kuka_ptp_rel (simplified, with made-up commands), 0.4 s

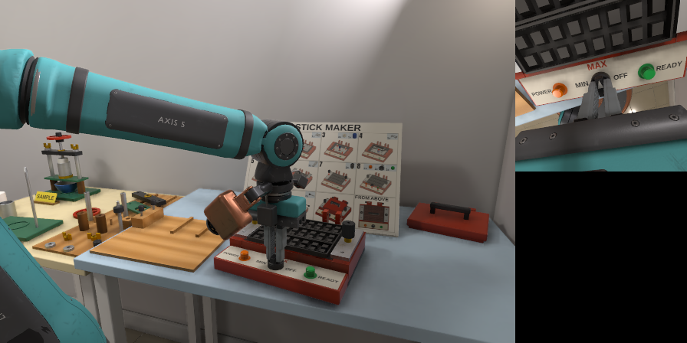R joints 56 -27 133 0 74 145, 233 -255 54, 0 0 -100, -35 -94 0, 10. Camera -349 -310 368, 96 14 -24, 14 -99 -2

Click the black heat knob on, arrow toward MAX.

PTP_REL {A1 -0.14, A2 -0.04, A3 0.02, A4 -0.19, A5 -0.07, A6 0.20}
GRIP(25.3)
